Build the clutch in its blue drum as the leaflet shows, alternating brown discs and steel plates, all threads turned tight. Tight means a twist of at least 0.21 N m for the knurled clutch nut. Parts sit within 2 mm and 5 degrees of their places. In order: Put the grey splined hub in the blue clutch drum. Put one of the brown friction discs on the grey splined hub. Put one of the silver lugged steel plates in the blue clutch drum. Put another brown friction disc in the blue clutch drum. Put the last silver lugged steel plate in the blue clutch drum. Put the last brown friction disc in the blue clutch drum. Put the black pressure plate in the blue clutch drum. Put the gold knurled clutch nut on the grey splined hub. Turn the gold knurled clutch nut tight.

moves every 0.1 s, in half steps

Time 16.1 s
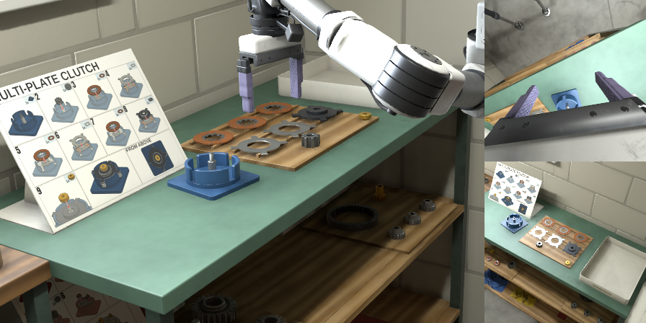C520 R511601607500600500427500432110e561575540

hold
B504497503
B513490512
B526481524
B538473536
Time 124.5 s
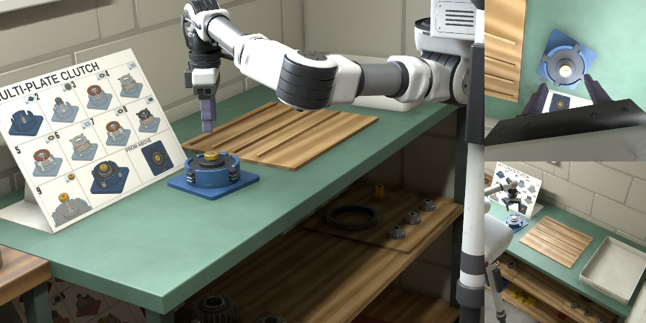C520 R477626661500600500496500400070e525584586

R500468500e507458504
Re508468502
R500498498
hold
hold
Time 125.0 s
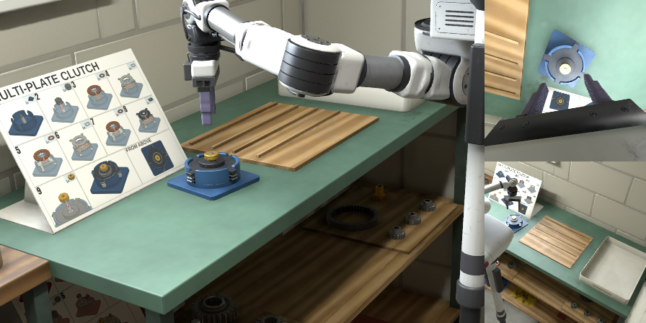C520 R477623661500600500496500400070e527578587

hold
hold
hold
hold
hold
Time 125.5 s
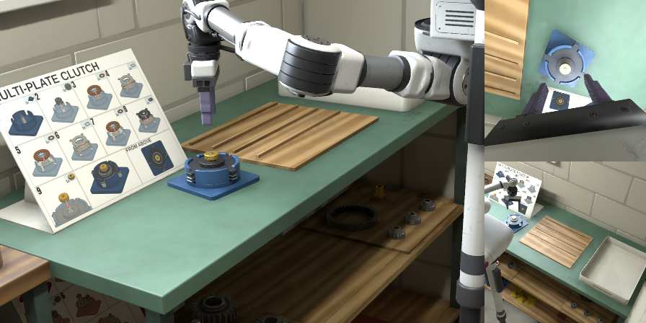C520 R477623661500600500496500400070e527578587

hold
hold
hold
hold
hold
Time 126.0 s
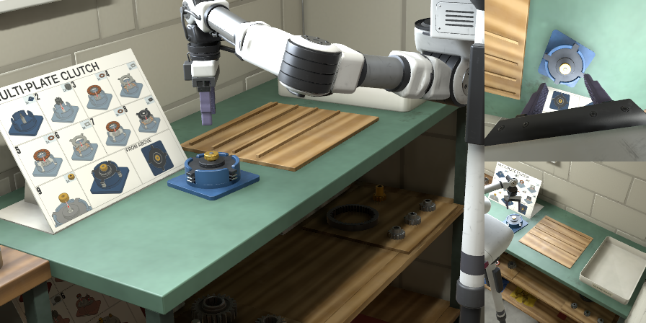C520 R477623661500600500496500400070e527578587

done
